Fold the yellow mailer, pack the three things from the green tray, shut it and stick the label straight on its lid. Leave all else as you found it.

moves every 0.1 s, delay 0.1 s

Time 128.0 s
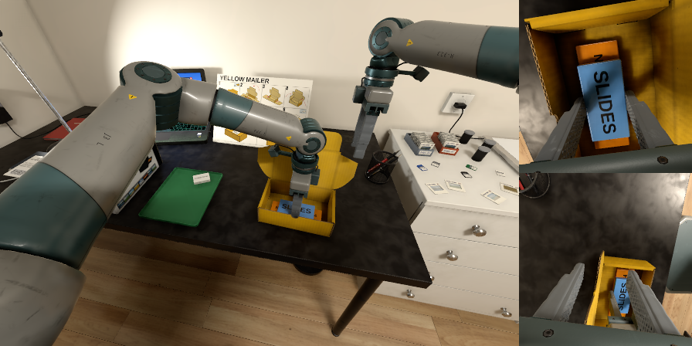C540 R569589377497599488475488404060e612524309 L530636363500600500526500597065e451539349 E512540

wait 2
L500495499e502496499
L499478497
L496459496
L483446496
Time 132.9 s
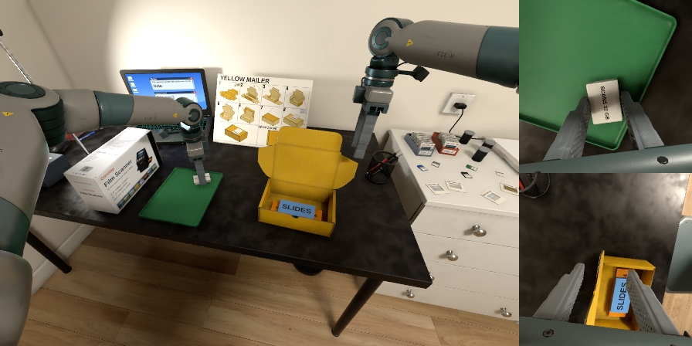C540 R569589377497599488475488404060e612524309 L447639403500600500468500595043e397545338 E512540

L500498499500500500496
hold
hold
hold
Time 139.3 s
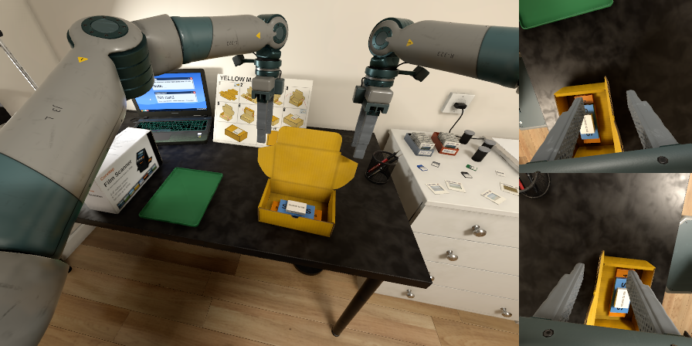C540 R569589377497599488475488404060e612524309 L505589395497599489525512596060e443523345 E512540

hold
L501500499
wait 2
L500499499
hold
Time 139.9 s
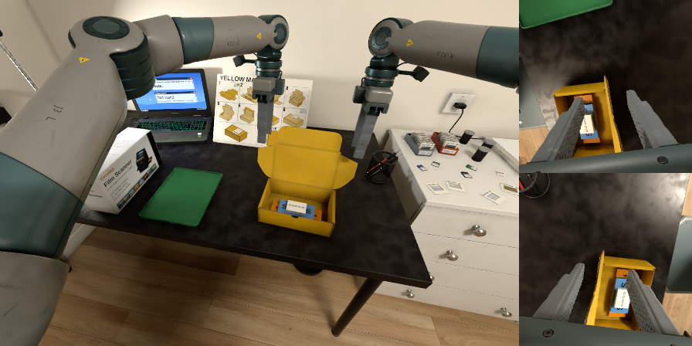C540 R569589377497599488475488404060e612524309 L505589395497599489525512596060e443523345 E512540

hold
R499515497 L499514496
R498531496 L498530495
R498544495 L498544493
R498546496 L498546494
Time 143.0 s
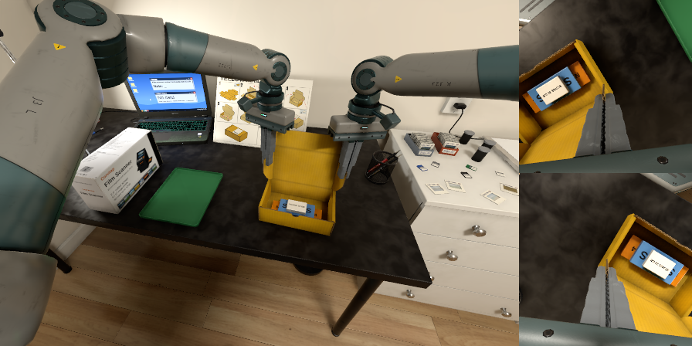C540 R560604368499600497400499494002e615519306 L508604382499600497416501555002e436516343 E512540

R488507487520527496500 L503507482519472493500
R491511484526517495500e499471485 L499511481525484491500
R493513481529509494500e495471487 L496514479528491491500e482482488
R495516480530504492500 L494516479530496491500e486490493
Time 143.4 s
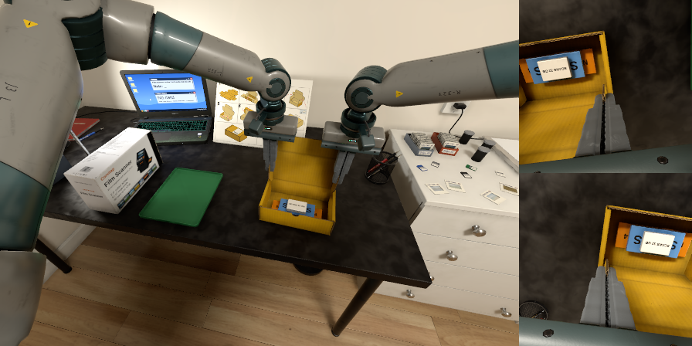C540 R556606365504599516404500527002e615511302 L509606378504599516403500523002e433508338 E512540

R496517479530501492500e490493502 L494518480530498491500e492502500
R496519482530501491500e493515514 L494520482530500491500e495520509
R497519484530501491500e491531523 L495521485530500491500e498540519
R497515489525501494500e490532523 L497516489524499492500e499542519
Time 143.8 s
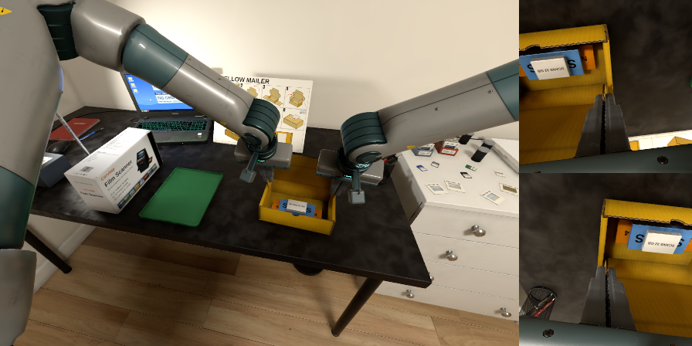C540 R555611359512588547404498529002e613507301 L508611372512588547402502522002e429506337 E512540

L499510493515499494514
hold
L500500498502499499500
L496487491497499501500
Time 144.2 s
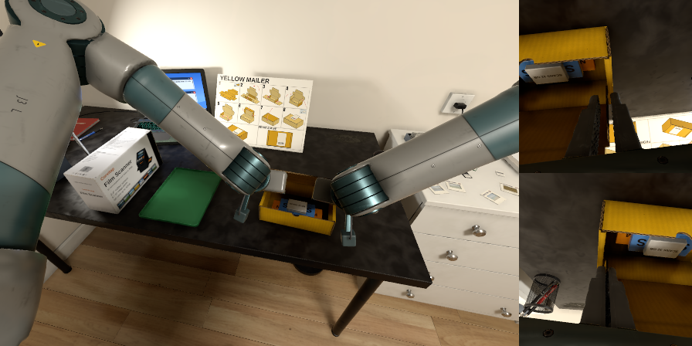C540 R554615356517575563404497529002e610514306 L508615369517575564403504522016e429516341 E512540

L490472480491500503500
L481461480489509508500e469456473
L474459489490521513500e458449463
L474463501492532517500e460450460
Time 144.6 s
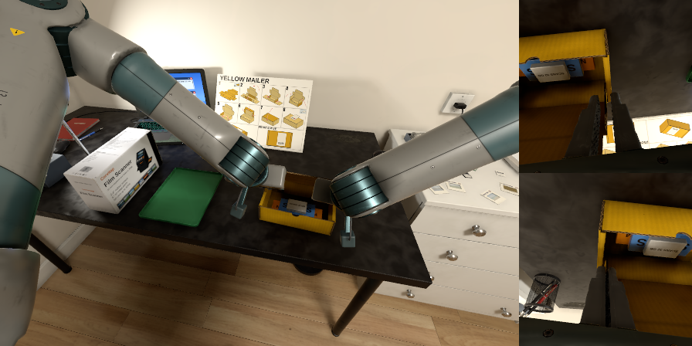C540 R554615356517575564404497529002e610514306 L505610365516579559403502523016e425510338 E512540

L481468510494537518500e470458464
L492471513495539518500
L505474513496540519500
L515476512496541519500e503499500
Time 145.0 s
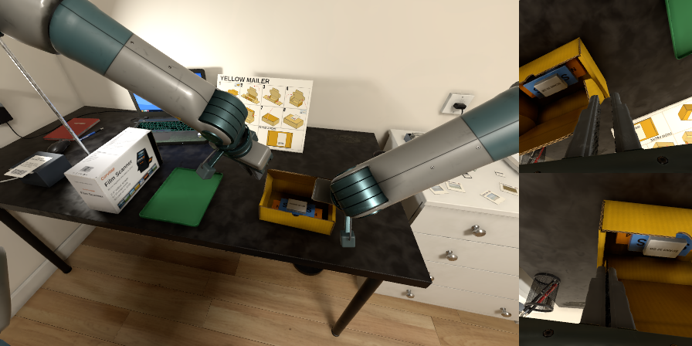C540 R554615356517575564404497529002e611514307 L499599366519586547417489555016e415496327 E512540

L523477509495543520500e510513513
L528479507495545521500
L537482503495547522500
L549485497495547522500
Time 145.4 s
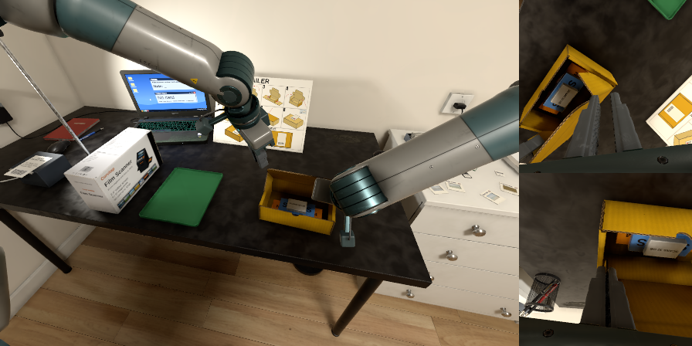C540 R554615356517575564404497529002e610514307 L504592370518592534452479585016e416496327 E512540

L559490491495547521500
L564494486495544520540
L551501483496535515540
L534507481497523510536
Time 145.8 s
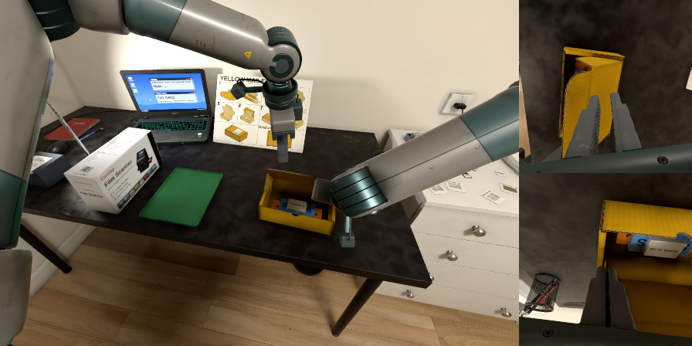C540 R554615356517575564404497529002e610514307 L522589369508598520509480598039e440500335 E512540

L516508484499513505500
L506505490500506502500
hold
R499499499
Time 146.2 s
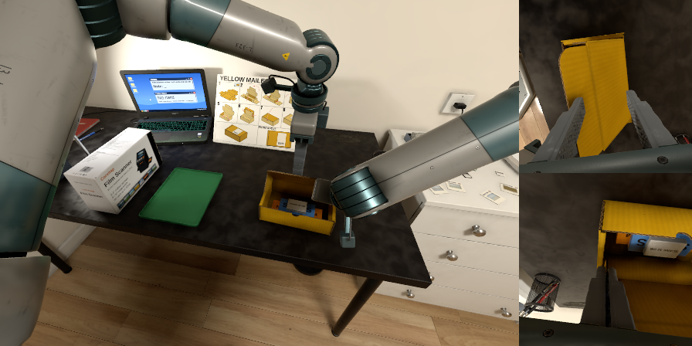C540 R554615356517575564404497529002e610514307 L528591365504598517525482595060e445501335 E512540

hold
hold
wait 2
R499499499500500500514
hold
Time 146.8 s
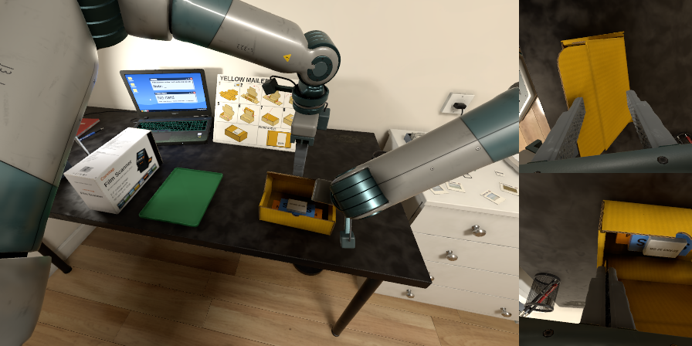C540 R554615356517575564404497529002e610515307 L528591365504598517526483595060e445501336 E512540

hold
R500499499
R501492494498500500500
R502478483493500502500
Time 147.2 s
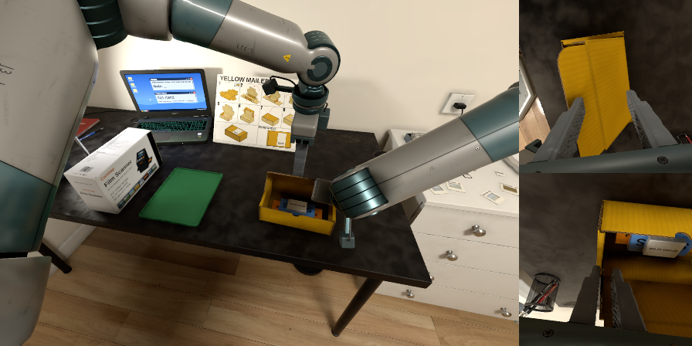C540 R554615356517575564404497529016e610514307 L528591364504598517525482595060e445501336 E512540

R507468476489493502500
R517471475488480500500e548471449
R527481481489467497500e562482439 Le503499499
R532492489491458496500e564492437
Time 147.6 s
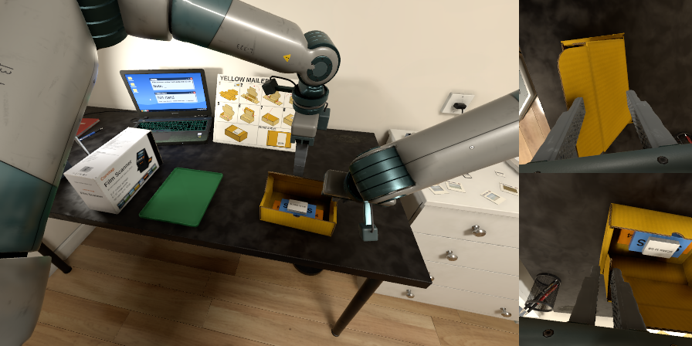C540 R556608350510581558402499519016e617507299 L529591364505598517525482595059e446501336 E512540

R531500496492455495500e555498444
R522505501493456495500e535495458
R514508505493458495540e513488475
R506508508494461496540
